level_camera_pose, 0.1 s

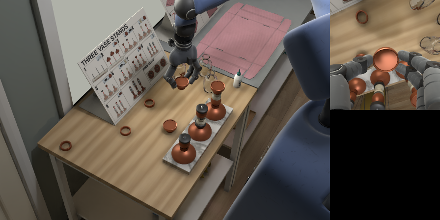R 73 1228 1262, 0 100 1, 84 0 54, 47, tips 0 -35 176, 15 35 178, -15 34 178. Base. Camera 1399, 0 74 67, 100 -1 0
R518807566500600501584500554047t500500500i500500500m500500500 B500500500

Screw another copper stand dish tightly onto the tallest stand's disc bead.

R526799555501600500561500579033t500508498i500494499m500493498
